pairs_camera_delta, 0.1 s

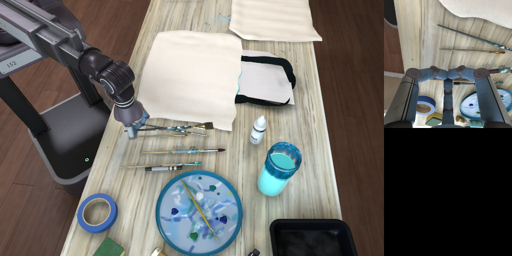R -189 6 931, 3 55 83, 90 35 -26, 3, tips 0 -8 132, 7 3 133, -10 6 132. Camera 862, -2 -55 -83

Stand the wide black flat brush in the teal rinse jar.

position x=-1 y=-16 z=-23 grip=-2 thumb thumb_x=+0 thumb_y=+2 thumb_z=-2 index index_x=-5 index_y=-2 index_z=-4 middle middle_x=+6 middle_y=-3 middle_z=-3
